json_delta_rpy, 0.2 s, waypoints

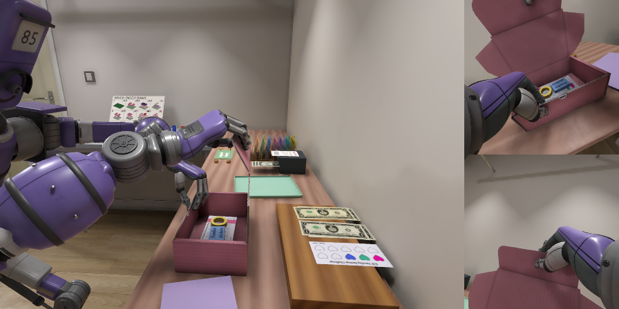R 733 -14 1044, 63 63 -46, 59 0 81, 0, tips 17 42 124, 23 57 126, 4 53 125, -12 50 121. L 610 54 847, 11 -27 -96, -99 0 -11, 0, tips 15 -38 124, 20 -51 124, 4 -51 125, -12 -50 122. Base. Camera 773 -531 1170, -10 95 -29, 100 10 0

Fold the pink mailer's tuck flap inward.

{"right": {"position": {"x": 3.0, "y": 0.7, "z": -18.4}, "rotation": {"roll": 0.0, "pitch": -9.4, "yaw": -0.3}, "thumb": {"thumb_x": -2.2, "thumb_y": 18.0, "thumb_z": -7.6}, "index": {"index_x": -3.0, "index_y": -15.6, "index_z": -5.9}, "middle": {"middle_x": -0.5, "middle_y": -3.2, "middle_z": -1.4}, "ring": {"ring_x": -0.2, "ring_y": -0.7, "ring_z": -0.6}}, "left": {"position": {"x": 0.3, "y": 0.1, "z": -0.2}, "rotation": {"roll": -0.1, "pitch": 0.1, "yaw": 0.2}, "thumb": {"thumb_x": 1.0, "thumb_y": -16.1, "thumb_z": -5.9}, "index": {"index_x": -0.3, "index_y": 6.0, "index_z": -2.4}, "middle": {"middle_x": -0.2, "middle_y": 5.5, "middle_z": -2.7}, "ring": {"ring_x": 0.5, "ring_y": 4.5, "ring_z": -2.2}}, "base": {"forward": 0.0, "left": 0.1, "turn_left": 0.0}}
